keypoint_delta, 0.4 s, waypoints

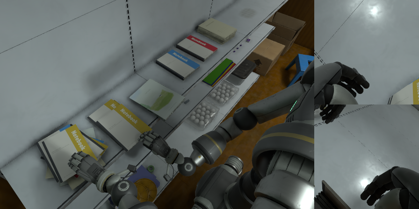R -60 774 423, -76 34 55, -36 -93 8, 30, tips 12 18 105, 18 61 105, 4 61 105, -11 61 102, -23 62 92. L -244 675 289, -57 73 38, 61 68 -41, 60, tips 12 -3 104, 17 -75 105, 3 -75 105, -11 -76 102, -23 -77 91. Camera 807, 0 78 63, 100 0 0

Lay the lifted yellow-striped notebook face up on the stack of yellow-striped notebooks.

R488479503512516497510527504t500500500i500500500m500500500r500500500l500500500 L500500500497497502503503499t500500500i500500500m500501500r500500500
